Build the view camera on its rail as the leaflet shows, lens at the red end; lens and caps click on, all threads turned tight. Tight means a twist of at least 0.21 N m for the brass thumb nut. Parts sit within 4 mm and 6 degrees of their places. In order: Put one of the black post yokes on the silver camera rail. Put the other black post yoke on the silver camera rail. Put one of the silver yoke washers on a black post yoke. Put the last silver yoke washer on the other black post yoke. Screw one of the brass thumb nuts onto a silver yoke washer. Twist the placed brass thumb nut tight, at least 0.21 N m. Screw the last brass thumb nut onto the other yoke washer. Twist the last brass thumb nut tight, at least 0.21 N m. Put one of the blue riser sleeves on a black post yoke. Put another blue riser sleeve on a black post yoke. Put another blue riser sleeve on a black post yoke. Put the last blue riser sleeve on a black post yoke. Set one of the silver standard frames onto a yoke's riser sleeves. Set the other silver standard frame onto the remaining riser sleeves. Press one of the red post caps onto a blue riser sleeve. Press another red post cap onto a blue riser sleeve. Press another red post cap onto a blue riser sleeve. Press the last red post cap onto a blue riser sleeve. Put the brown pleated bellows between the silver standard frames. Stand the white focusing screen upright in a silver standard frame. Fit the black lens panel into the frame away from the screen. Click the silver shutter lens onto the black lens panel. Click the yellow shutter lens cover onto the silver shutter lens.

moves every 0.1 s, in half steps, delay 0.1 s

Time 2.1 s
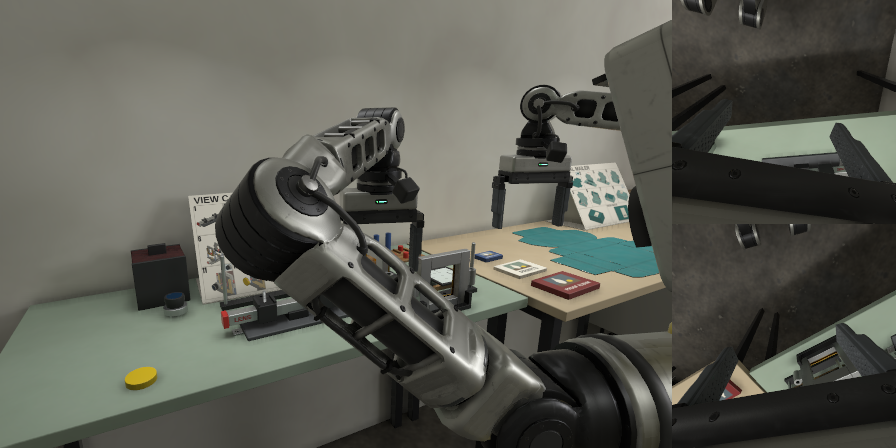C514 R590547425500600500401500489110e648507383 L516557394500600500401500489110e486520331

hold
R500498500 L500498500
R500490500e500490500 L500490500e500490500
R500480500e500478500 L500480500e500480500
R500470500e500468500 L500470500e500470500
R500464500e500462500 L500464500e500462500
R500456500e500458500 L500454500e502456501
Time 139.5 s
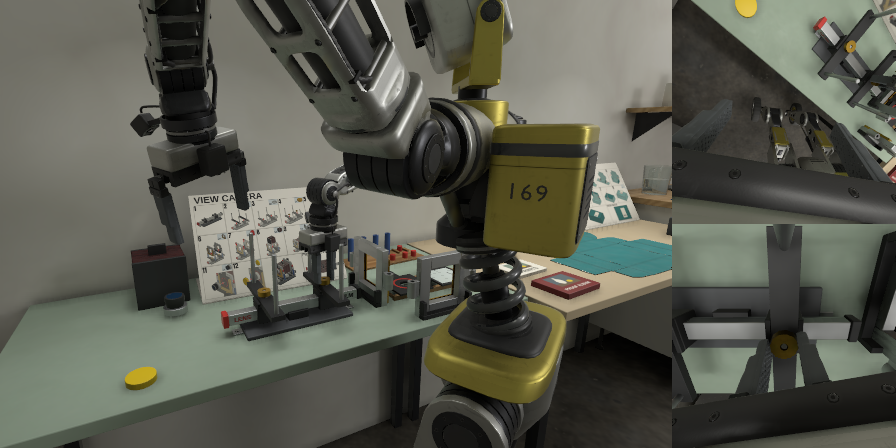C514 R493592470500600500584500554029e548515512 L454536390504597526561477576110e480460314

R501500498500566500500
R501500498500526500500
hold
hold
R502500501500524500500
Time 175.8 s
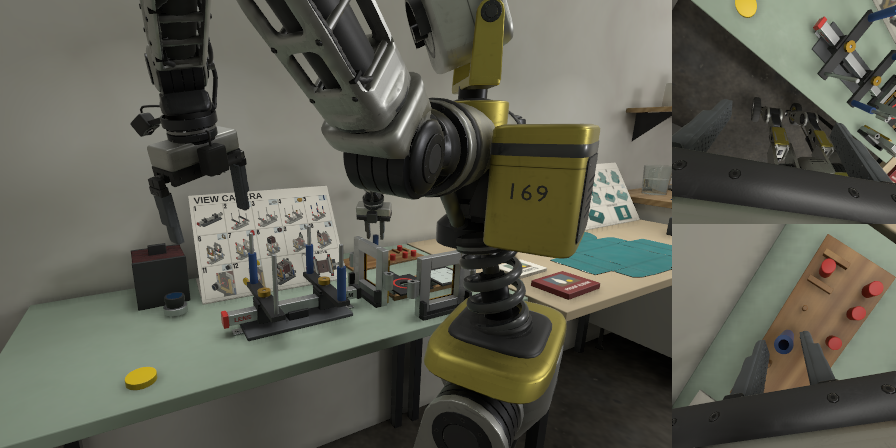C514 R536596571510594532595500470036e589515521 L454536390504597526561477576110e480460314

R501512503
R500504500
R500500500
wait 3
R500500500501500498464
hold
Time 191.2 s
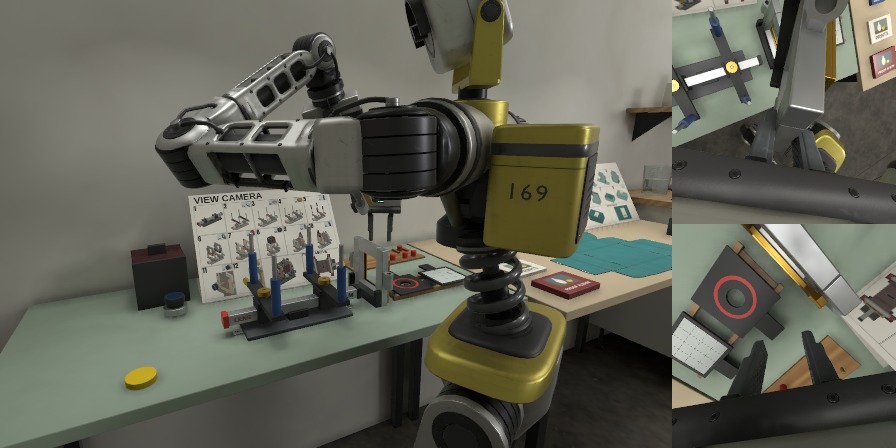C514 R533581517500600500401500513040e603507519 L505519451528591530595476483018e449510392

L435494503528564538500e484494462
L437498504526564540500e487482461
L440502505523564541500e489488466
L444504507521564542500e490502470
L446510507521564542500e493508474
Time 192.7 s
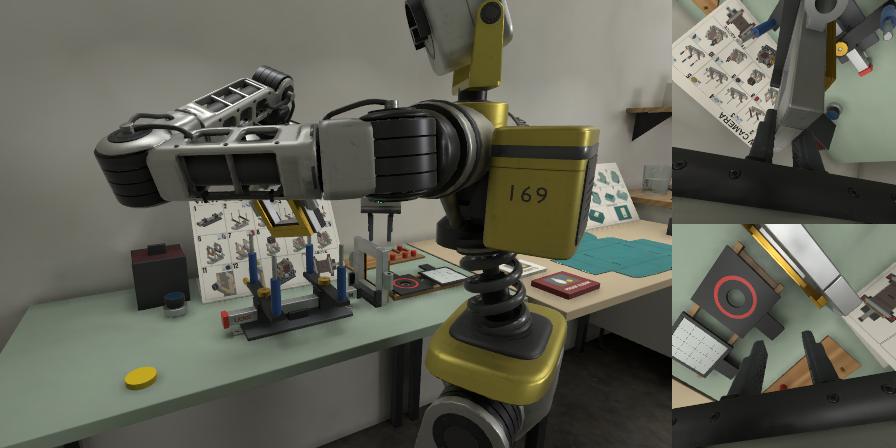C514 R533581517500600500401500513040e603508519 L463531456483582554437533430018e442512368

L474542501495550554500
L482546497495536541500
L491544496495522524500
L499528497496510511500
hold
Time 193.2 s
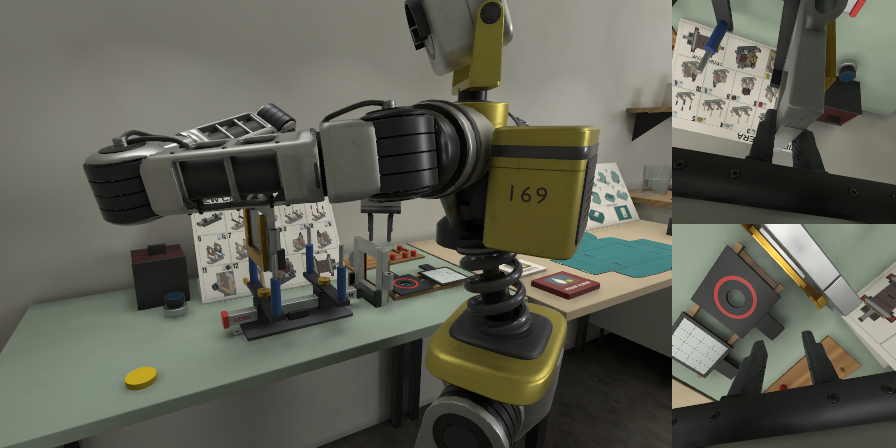C514 R533581517500600500401500513040e603508519 L458543456472576558410501456018e442516361

L501498498500500500500
L500496500
hold
L500500500500502500500
L501506498
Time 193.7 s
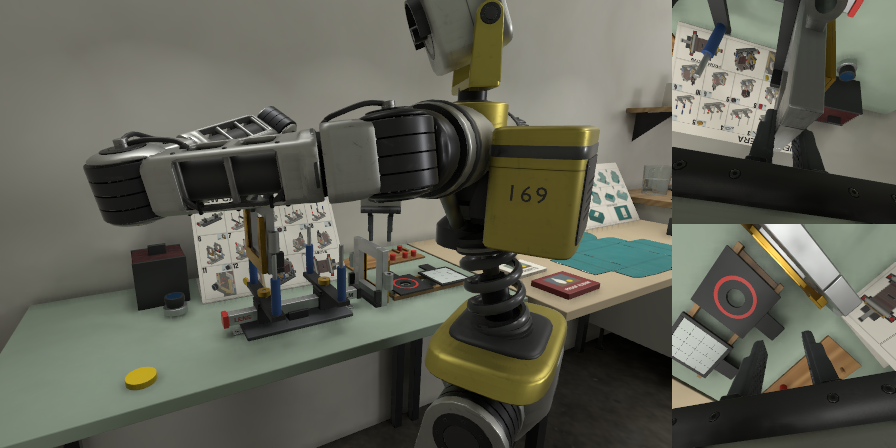C514 R533581517500600500401500513040e603508519 L458544456472576558410500456018e442517361

L501512498
L503512499
L500508500
hold
hold
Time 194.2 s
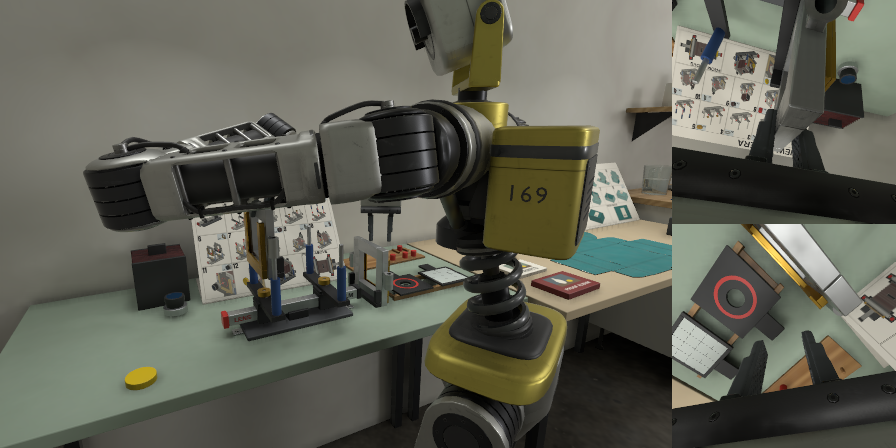C514 R533581517500600500401500513040e603508519 L458547456472576558410500457018e442518361

hold
L501514498
L501530498
L500540500
L500538500
L500534500
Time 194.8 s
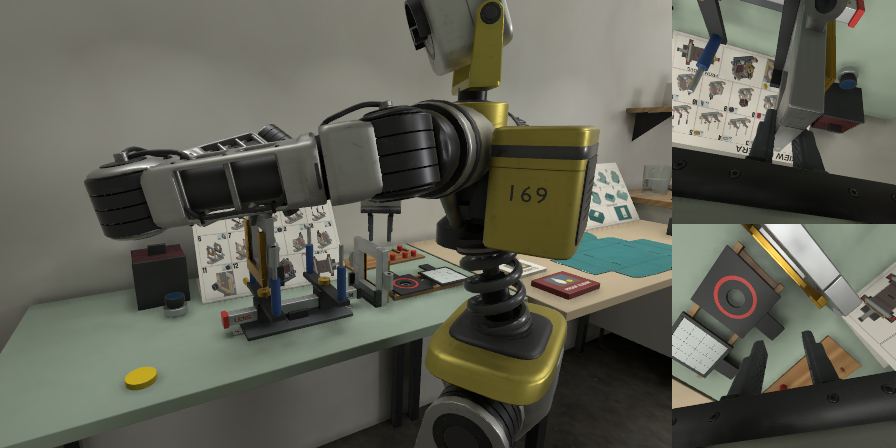C514 R533581517500600500401500513040e603508519 L458552456472576559410500457018e442521360

L500526500
L500514500
hold
hold
R491480479500484500500 L500502500500500500516
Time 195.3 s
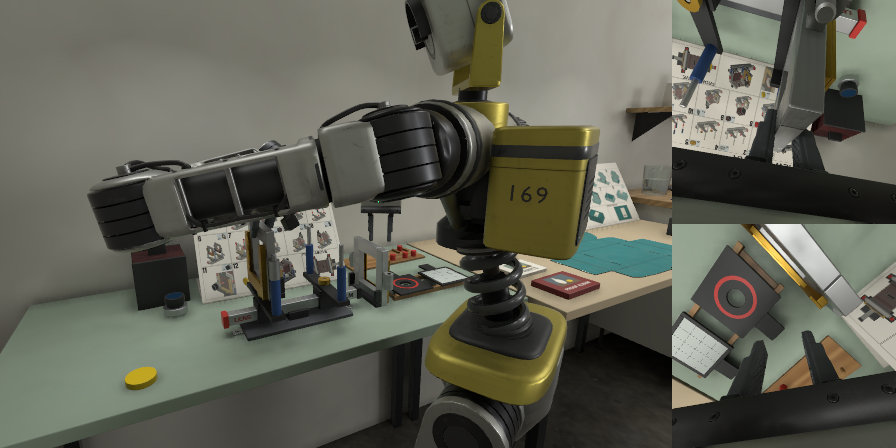C514 R533581516500600500401500513040e603508519 L458558456472576559410500457018e443524359

R482458457499466502500 L500498500
R475448437499452502500 L500476500
R470450427499444502500 L501452498
R468460430500448500500 L500440496
R473474441501458498500e448482506 L497444490499500497500
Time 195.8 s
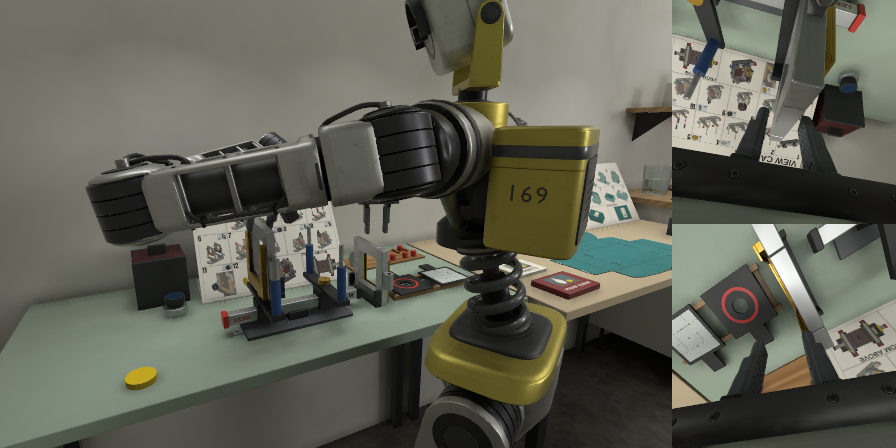C514 R528571504498600500402498480040e598505520 L458553456472576559410500457034e442521360

R481494459501472498500e458486503 L490462469494498493500
R488510474501484498500 L481482444490494492500
R494512487 L474498415488490487500
R499504497498498499500 L467510396483486483500
L463522388476484478500
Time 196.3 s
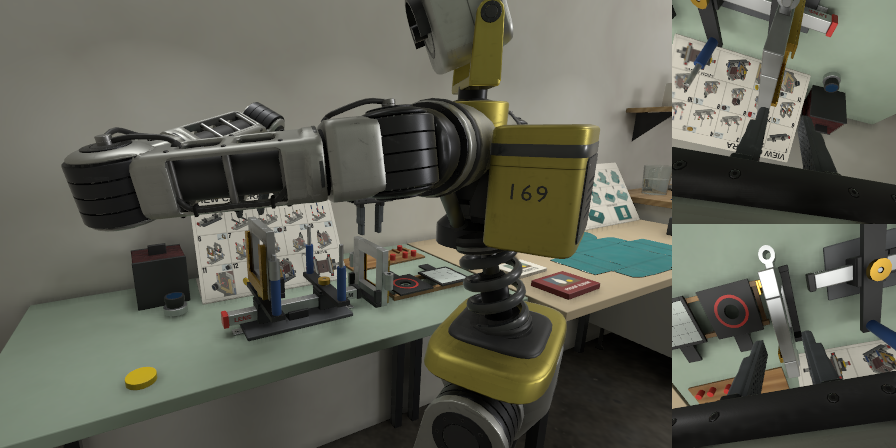C514 R523569494500600500409500458040e589503521 L454545445475581553412503453034e442515350

L461528387473480475500
R500500500 L459532386469476474500
L459538386467474475500
L459540388465472474500
L461542389464472476500
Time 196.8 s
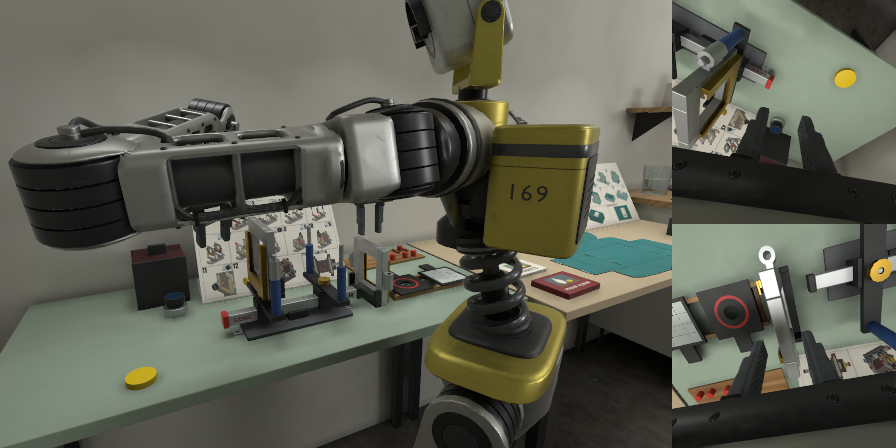C514 R523569494500600500409500458040e589503521 L444552414487595527424508435034e448513329

L467538396467476481500
L472532410473482486500
L484518447486488492500
L494506481494496498500
hold
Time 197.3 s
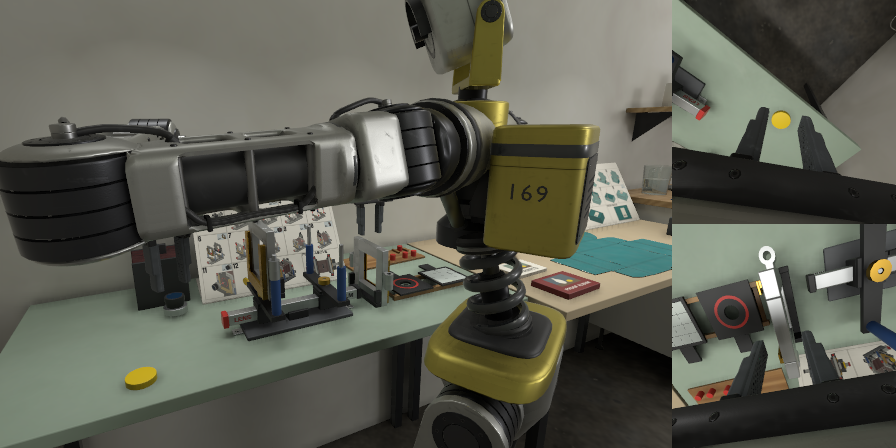C514 R523569494500600500409500457040e589503521 L435561390500600501439501421034e452513320

L499500502
hold
hold
R500522500
R500544500
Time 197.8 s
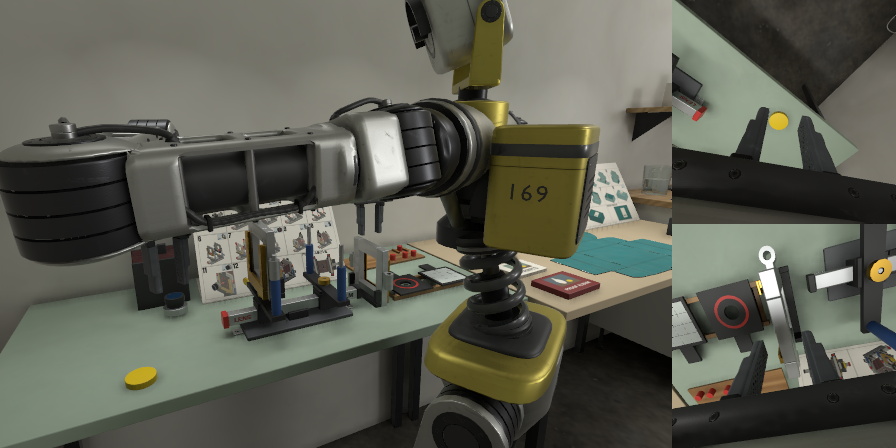C514 R523570494500600500409500457040e589503521 L435561389500600500439500421034e452513320

R501552503
R501548503
R500538500
R501526498
R500514500
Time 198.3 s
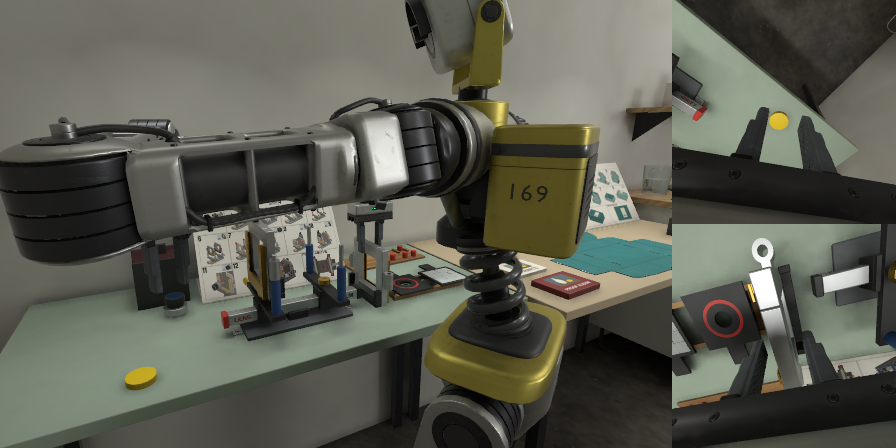C514 R523582495500600500409500457040e588508521 L435561390500600500439500421034e452513320

hold
R500500500
hold
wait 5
R502498501502500501460
hold
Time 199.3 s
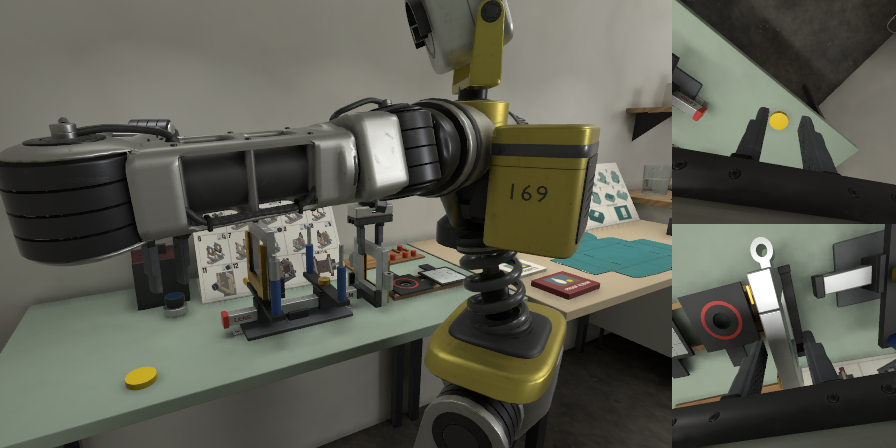C514 R523583495500600500409500458040e587508521 L435561390500600500439500421034e452513320

R500500500
hold
R500488500
R500464500
R494432500499498497500
R487408495498496493500e485458499
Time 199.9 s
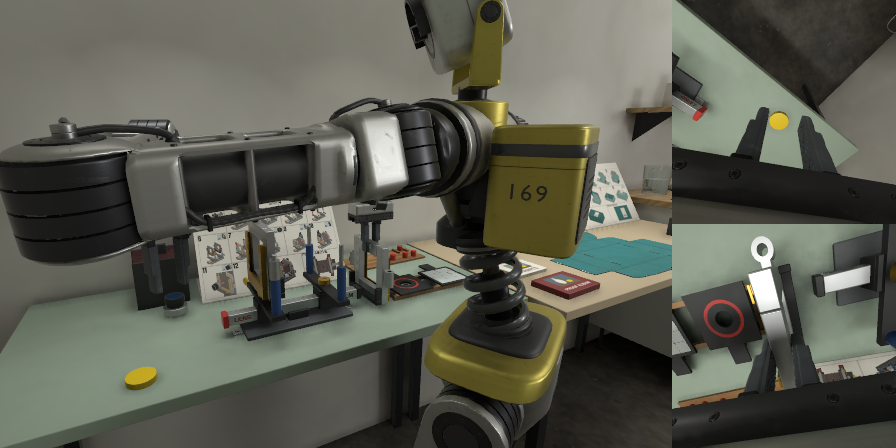C514 R524580495500600500410500457018e588507521 L435561390500600500439500421034e452513320

R474398484499494491500
R461398468497494490500
R451406454498496493500
R444416445
R436426437
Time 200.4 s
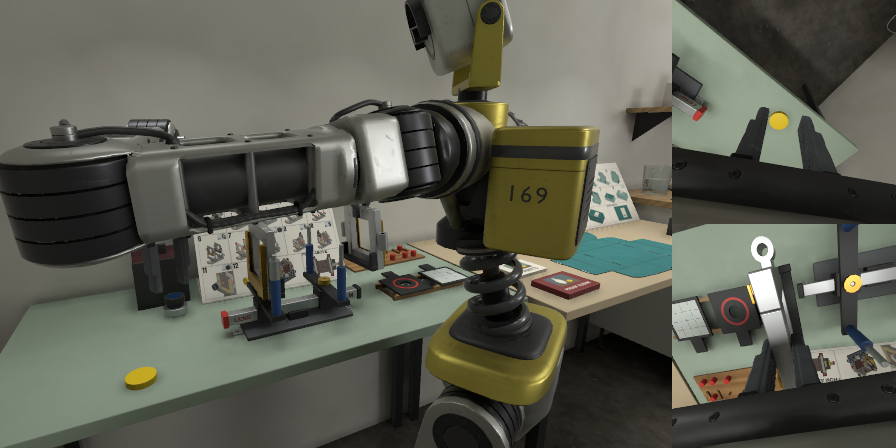C514 R516555488508600498412506454018e577496520 L435561390500600500439500421034e452514320

R428438435500502506500e417460471
R427456438501504509500e427462468
R435478450502506511500
R451500466503504510500
R470516482500502506500
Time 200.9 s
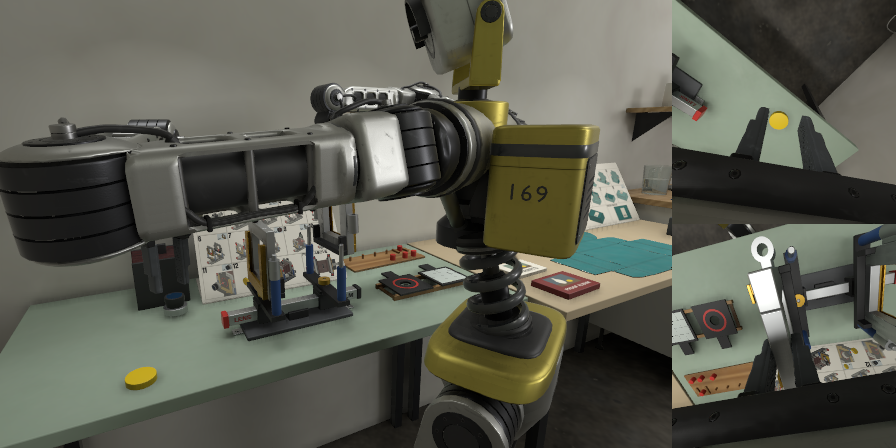C514 R498541473503600499410503456018e556487513 L435561390500600500439500421034e452513320

R487520495
hold
R500500500502500501500
hold
R501498498500500500500
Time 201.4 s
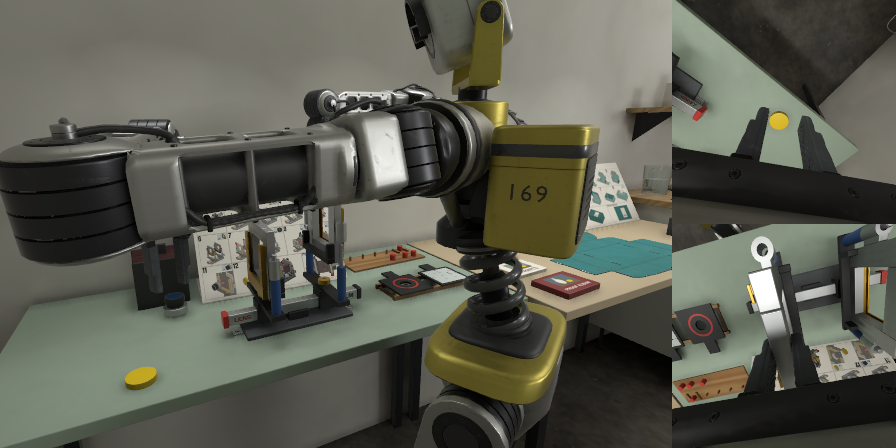C514 R493544470500600500410500457018e553488512 L435561390500600500439500421034e452513320

R500500500
R500506500
R499510502
R502512501498500499500
R500508500
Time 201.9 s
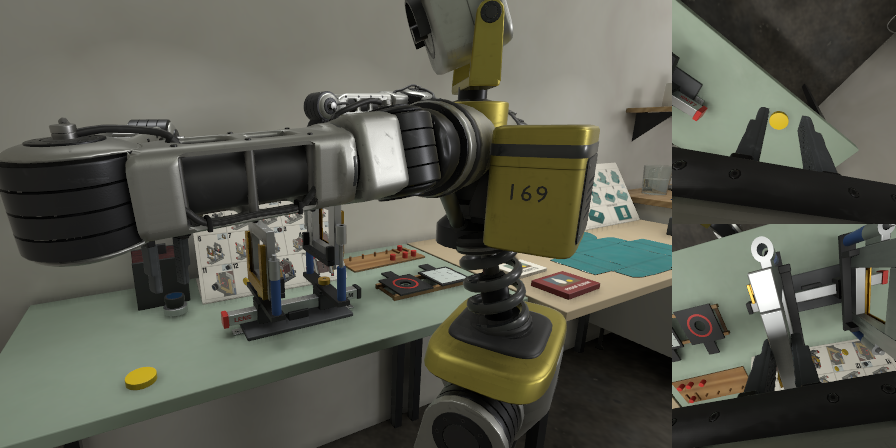C514 R493546470500600500410500457018e552489512 L435561390500600500439500421034e452513320

hold
hold
hold
R500514500
R500532500
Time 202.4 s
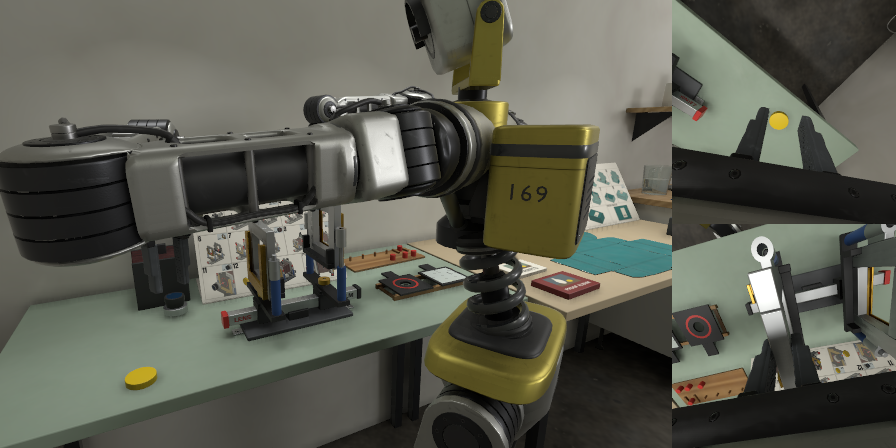C514 R493547470500600499410500457018e552490512 L435561390500600500439500421034e452513320

R500540500
R500538500
R503532499
R503526499
R500514500
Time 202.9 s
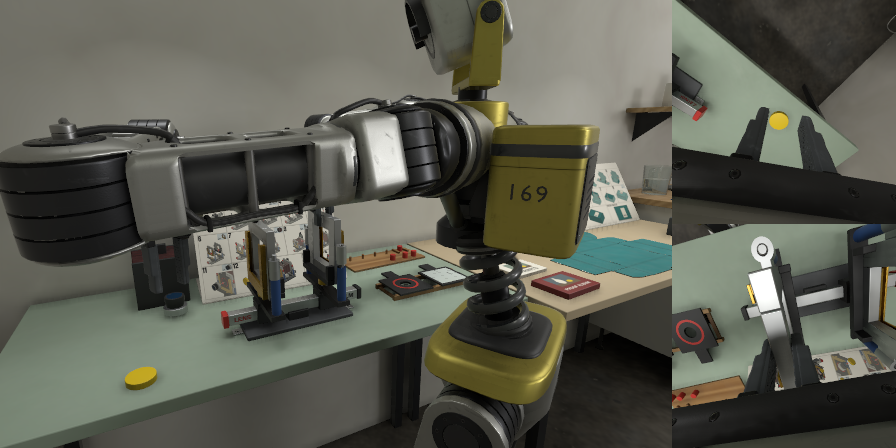C514 R493558470500600499410500457018e552495513 L435561390500600500439500421034e452513320

R500502500
hold
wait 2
R500502500498500499516
hold
hold
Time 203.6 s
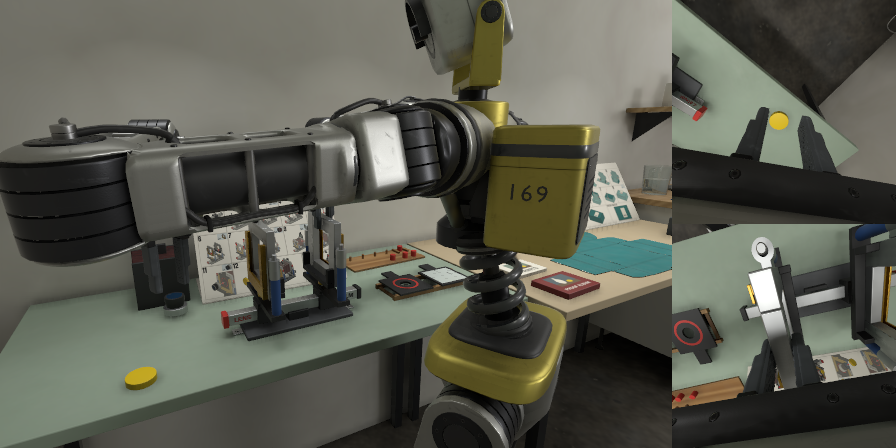C514 R493559470500600499410500457032e551495513 L435561390500600500439500421034e452513320

hold
R500484500
R500458500
R502442505500502500500
R508446512500504500500e517470500
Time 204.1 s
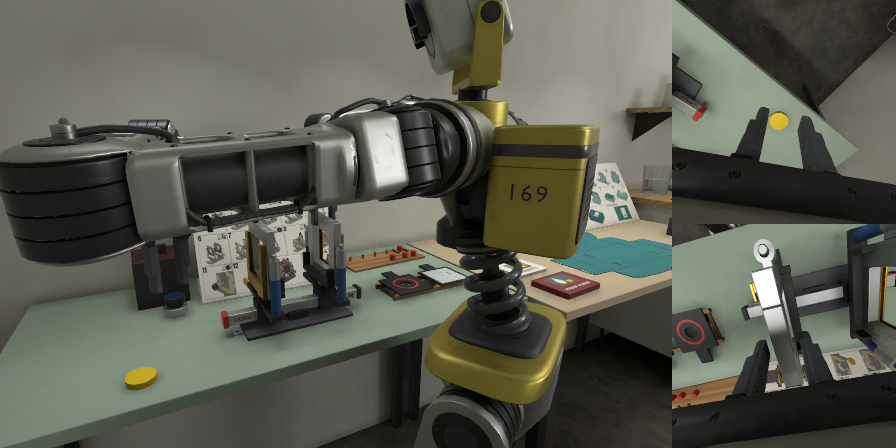C514 R493555471500600499410500457034e552494513 L435561390500600500439500421034e452513320

R519464529500510500500
R537486555500520500500
R554506578499530502500
R565522595499536502500
R570534599498538499500
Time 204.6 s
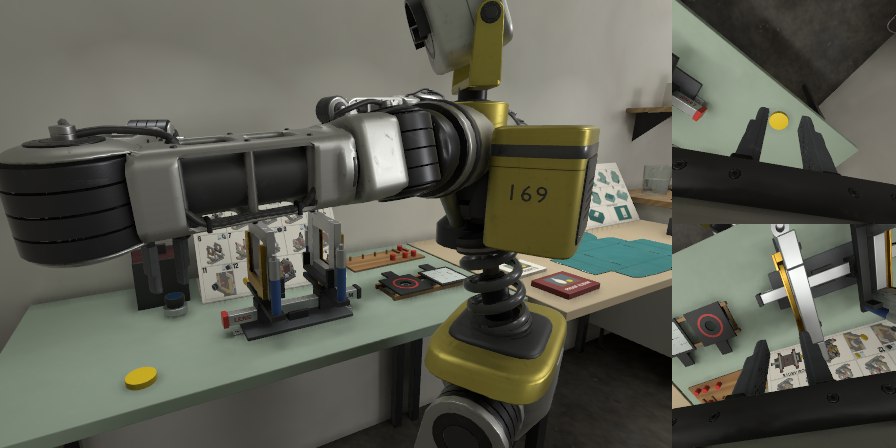C514 R501547482499600498404499471034e565491517 L435561390500600500439500421034e452513320

R572540600498540499500e601528515
R572542600500542500500e599524505
R570544597500542500500
R569546596501542498500
R569548596501542498500
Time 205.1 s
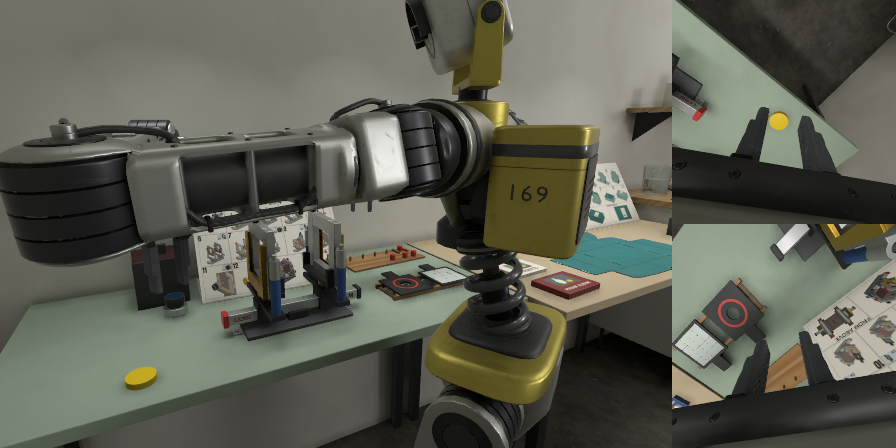C514 R520558508498600497400498508034e593499520 L435561389500600500439500421034e452513320

R569550596501542498500
R569550594501540498500
R569552594501540498500
R569556594503540499500
R567558594503540499500
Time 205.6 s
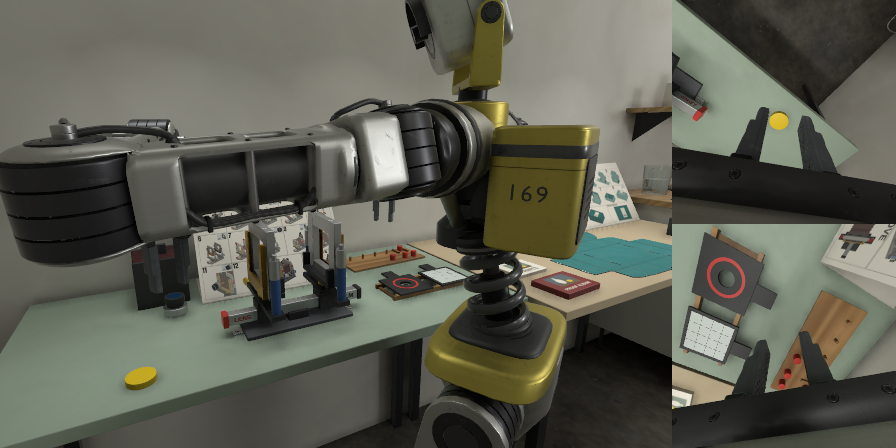C514 R539572534499600498411500546034e609506517 L435561390500600500439500421034e452513320

R563560594503540499500e509508499
R562562592503538499500e494506504
R559568588503534499500e482508508
R547570573503528499500
R529568549503518499500
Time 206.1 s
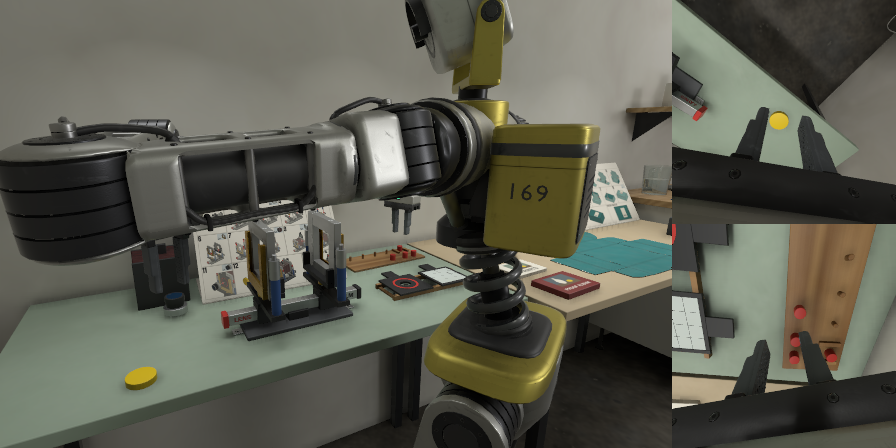C514 R557589559500600499433500574034e610509517 L435561390500600500439500421034e452513320

R514552525502510501500
R503524510
R499504502500500500500
hold
hold
